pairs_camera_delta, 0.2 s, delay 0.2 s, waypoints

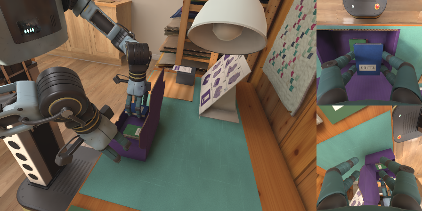R -120 108 460, 15 57 81, -83 -37 41, 45, tips 18 -31 131, 19 31 131, -19 31 131, -19 -31 131. L -82 10 698, -7 80 60, 23 -57 79, 52, tips 18 33 131, 19 -36 131, -19 -36 131, -19 33 131. Base. Camera 1246, 7 -80 -59

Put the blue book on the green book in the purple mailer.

R: position x=+0 y=+0 z=+0 rotation rx=+0.1 ry=+0.0 rz=+0.0 grip=+1 thumb thumb_x=+0 thumb_y=+0 thumb_z=+0 index index_x=+0 index_y=+0 index_z=+0 middle middle_x=+0 middle_y=+0 middle_z=+0 ring ring_x=+0 ring_y=-1 ring_z=+0 | L: position x=-9 y=+68 z=+0 rotation rx=-0.5 ry=+0.2 rz=-0.1 grip=-14 thumb thumb_x=+0 thumb_y=-11 thumb_z=-2 index index_x=+0 index_y=+20 index_z=-3 middle middle_x=+0 middle_y=+23 middle_z=-5 ring ring_x=+0 ring_y=-19 ring_z=-4 | base forward=+0 left=+0 turn_left=+0.0
